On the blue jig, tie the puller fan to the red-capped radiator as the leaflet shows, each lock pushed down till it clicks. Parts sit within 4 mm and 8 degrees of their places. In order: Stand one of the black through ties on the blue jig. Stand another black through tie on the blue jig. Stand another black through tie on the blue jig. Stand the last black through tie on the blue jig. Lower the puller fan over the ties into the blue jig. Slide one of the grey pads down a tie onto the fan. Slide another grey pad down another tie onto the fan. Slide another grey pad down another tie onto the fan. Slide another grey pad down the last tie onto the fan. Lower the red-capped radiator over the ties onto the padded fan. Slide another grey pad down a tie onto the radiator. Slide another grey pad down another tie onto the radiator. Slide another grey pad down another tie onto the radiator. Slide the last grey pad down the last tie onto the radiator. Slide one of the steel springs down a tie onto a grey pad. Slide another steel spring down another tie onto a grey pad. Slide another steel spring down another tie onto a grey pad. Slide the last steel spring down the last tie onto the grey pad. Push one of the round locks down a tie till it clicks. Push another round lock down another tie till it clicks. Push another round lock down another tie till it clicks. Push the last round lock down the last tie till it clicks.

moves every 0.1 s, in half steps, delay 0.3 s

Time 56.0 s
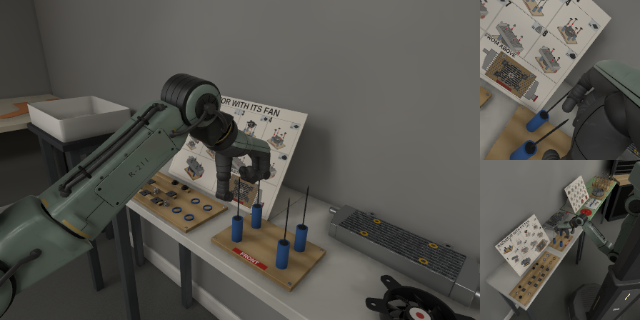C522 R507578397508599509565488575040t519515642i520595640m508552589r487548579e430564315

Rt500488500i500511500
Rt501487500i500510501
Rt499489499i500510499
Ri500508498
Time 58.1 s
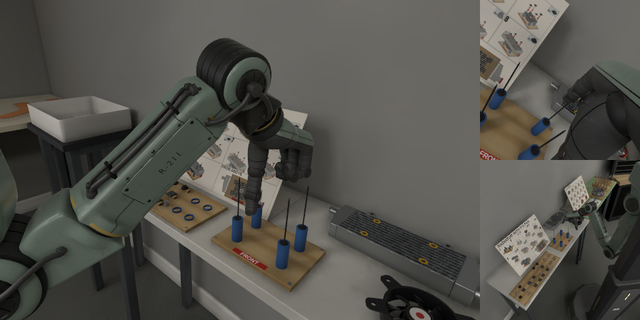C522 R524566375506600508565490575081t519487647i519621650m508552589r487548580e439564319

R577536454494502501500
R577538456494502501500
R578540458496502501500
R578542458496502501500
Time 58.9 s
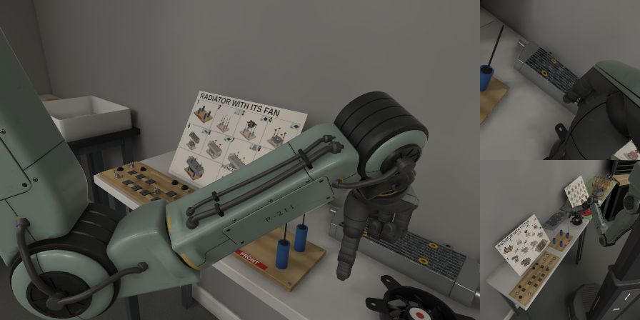C522 R559581353501600502567498574081t519487647i519621650m508552589r487548580e462560319

R559532467498502498500
R542524476
R524514488498500498500
R509504496
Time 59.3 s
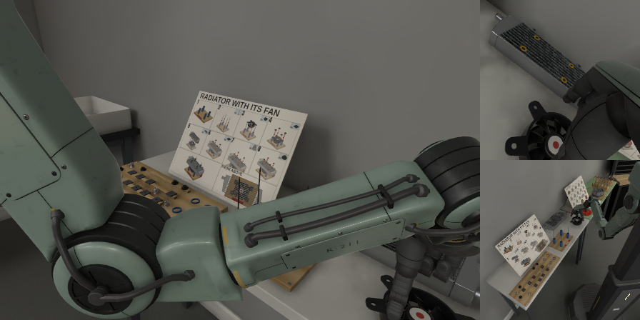C522 R575590344499600501568500574081t519487647i519621650m508552589r487548580e474555317

hold
hold
hold
hold
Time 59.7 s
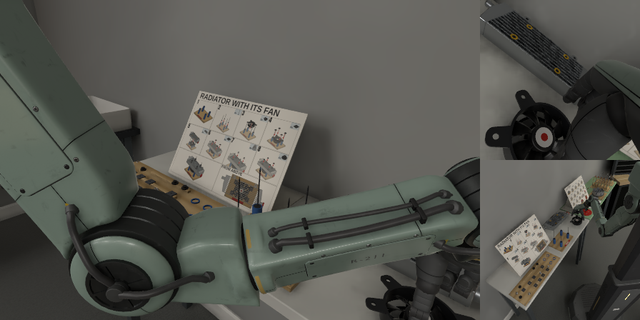C522 R580592341500600500568500574081t519487647i519621650m508552589r487548580e479552316

hold
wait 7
R500522500
R500542500
R500544500
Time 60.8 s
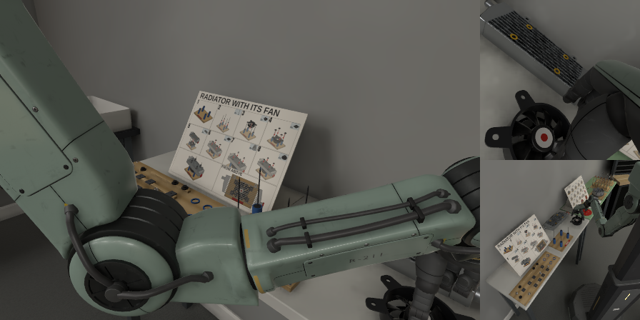C522 R580592341500600500568500574081t519487647i519621650m508552589r487548580e479552316

R500536500
R498520500
hold
R498502498i500504499
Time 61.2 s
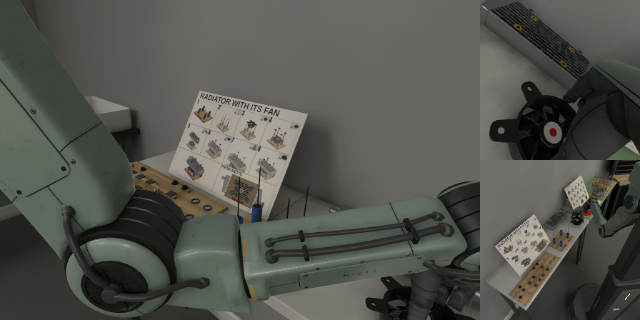C522 R580600341500600500568500574081t519487647i519621649m508552589r487548580e478553316

hold
hold
Rt500506501i500498500
Rt500509501i500494502
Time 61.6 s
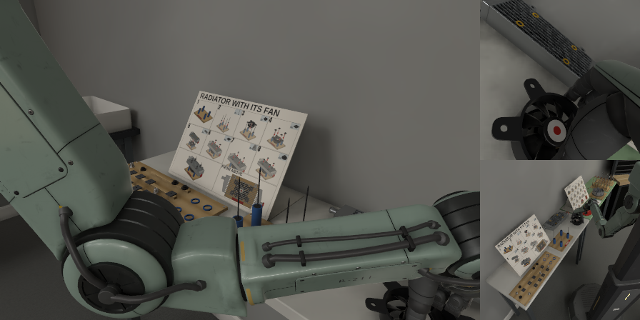C522 R580602341500600500568500574083t519487647i519625649m508552589r487548580e477553316

Rt500507501i500491502
Rt500509502i500487503r500500499
Rt500524504i501471504m500500497r500500497
Rt501541503i502459503m500500496r500500496
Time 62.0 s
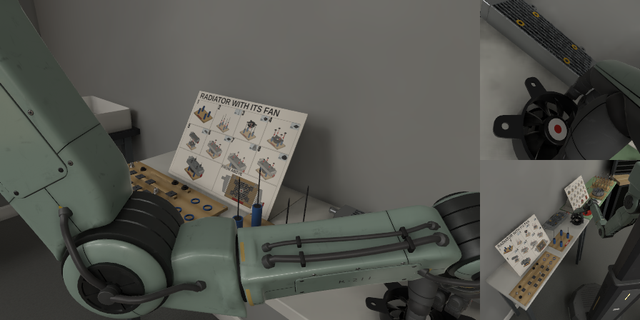C522 R580602341500600500568500574077t520492648i519624649m508552589r487548580e477553316

Rt501543502i502459502r500500496
Rt501544501i502459501m500500496r500500496
Rt502544501i503458501m500500496r500500497
Rr500500497
